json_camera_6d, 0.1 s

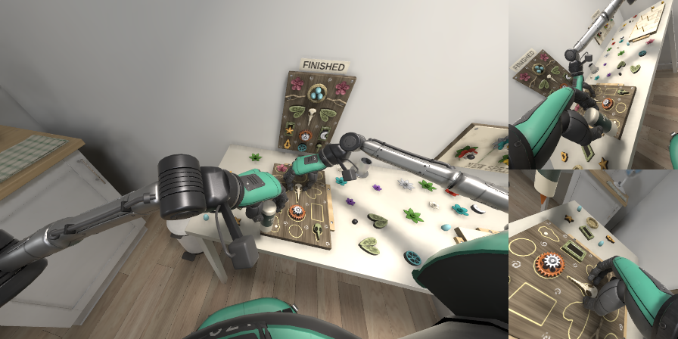R 153 60 590, -2 70 71, -98 -14 11, 31, tips 15 23 125, 24 70 125, 6 70 125, -10 40 66, -22 39 59. L 30 93 380, 14 61 78, -80 54 -28, 28, tips 15 -25 124, 24 -68 125, 6 -69 125, -10 -43 56, -22 -42 51. Base. Head -12 42. Camera 497, 1 -69 -72
{"right": {"position": [0.153, 0.060, 0.590], "rotation": [-0.182, 0.699, -0.692, -0.983, -0.144, 0.113], "gripper": 0.031, "thumb": [0.015, 0.023, 0.125], "index": [0.024, 0.070, 0.125], "middle": [0.006, 0.070, 0.125], "ring": [-0.010, 0.040, 0.066], "little": [-0.022, 0.039, 0.059]}, "left": {"position": [0.030, 0.093, 0.380], "rotation": [0.590, 0.584, -0.558, -0.796, 0.537, -0.279], "gripper": 0.028, "thumb": [0.015, -0.025, 0.124], "index": [0.024, -0.068, 0.125], "middle": [0.006, -0.069, 0.125], "ring": [-0.010, -0.043, 0.056], "little": [-0.022, -0.042, 0.051]}, "base": [0.000, 0.000, 0.000], "head": [-0.210, 0.736]}

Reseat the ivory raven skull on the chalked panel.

{"right": {"position": [0.153, 0.061, 0.590], "rotation": [-0.181, 0.700, -0.691, -0.983, -0.145, 0.111], "gripper": 0.031, "thumb": [0.015, 0.024, 0.125], "index": [0.024, 0.070, 0.125], "middle": [0.006, 0.070, 0.125], "ring": [-0.011, 0.040, 0.066], "little": [-0.021, 0.039, 0.059]}, "left": {"position": [0.030, 0.093, 0.380], "rotation": [0.589, 0.584, -0.558, -0.796, 0.537, -0.279], "gripper": 0.013, "thumb": [0.017, -0.034, 0.122], "index": [0.023, -0.065, 0.125], "middle": [0.006, -0.064, 0.124], "ring": [-0.010, -0.043, 0.055], "little": [-0.021, -0.041, 0.052]}, "base": [0.000, 0.000, 0.000], "head": [-0.210, 0.734]}
